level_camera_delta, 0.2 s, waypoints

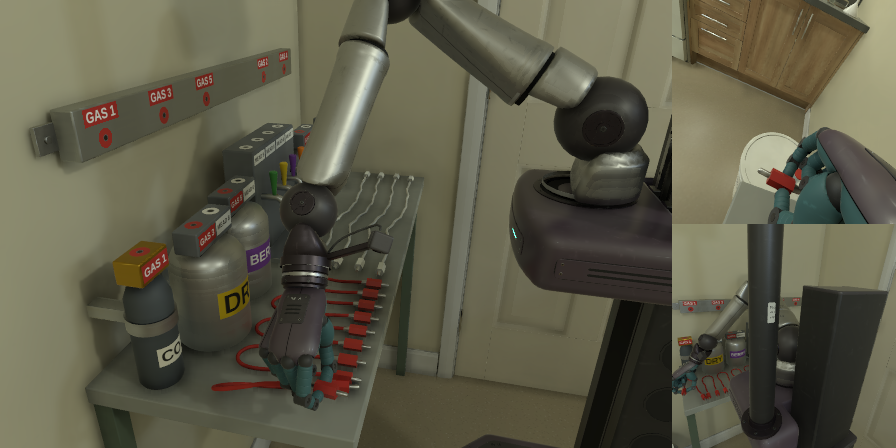R -18 455 478, 22 97 -8, -35 0 -94, 4, tips 18 33 106, 18 59 107, 6 45 63, -10 43 57, -22 42 51. Base. Camera 508, 0 41 91, 100 0 0

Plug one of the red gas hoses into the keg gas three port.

R499468505510512520496t501510495i502489495m500500500r500500499l500500500
